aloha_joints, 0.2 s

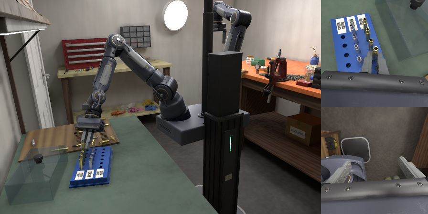R joints 51 -13 38 80 -12 106 -17, 302 -347 408, 0 0 -100, 0 -100 0, 110. L joints 39 32 -71 111 2 4 52, -74 671 72, -52 46 -72, 66 75 0, 10. Torso joints 528. Base. Camera -1065 839 547, 84 -45 -31, -48 -88 -4
[0.687, 0.563, -1.235, 1.941, 0.030, 0.068, 0.903, 0.09, 0.883, -0.218, 0.665, 1.388, -0.215, 1.841, -0.291, 1.00, 0.528, 0.000, 0.000, 0.000]

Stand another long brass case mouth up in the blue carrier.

[0.693, 0.566, -1.229, 1.941, 0.033, 0.065, 0.904, 0.00, 0.883, -0.218, 0.666, 1.388, -0.215, 1.841, -0.290, 1.00, 0.528, 0.000, 0.000, 0.000]
